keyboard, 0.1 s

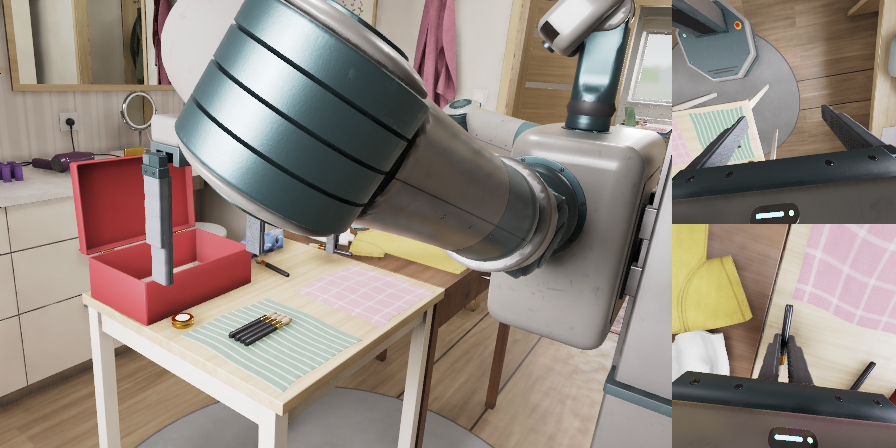R 23 501 1385, 0 100 0, -46 0 -89, 12. L -131 231 582, -1 100 0, -60 0 -80, 128. Base. Camera 534, 2 30 95, 100 -7 0

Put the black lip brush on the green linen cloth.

R> a5 r2 s15 e4 x12
